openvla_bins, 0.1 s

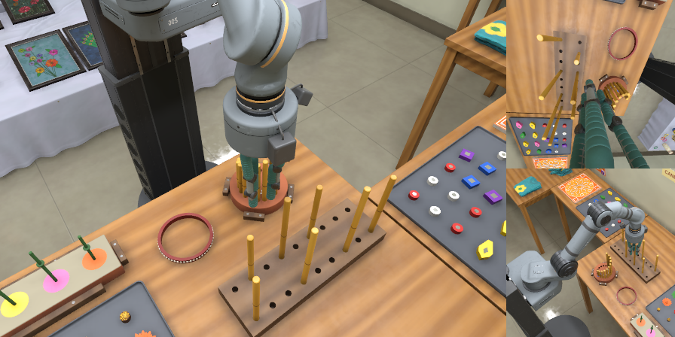R 11 41 643, 1 66 75, -100 -4 4, 24. Base. Camera 752, -1 -66 -75

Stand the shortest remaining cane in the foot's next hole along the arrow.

125 141 124 128 128 128 47 128 128 128
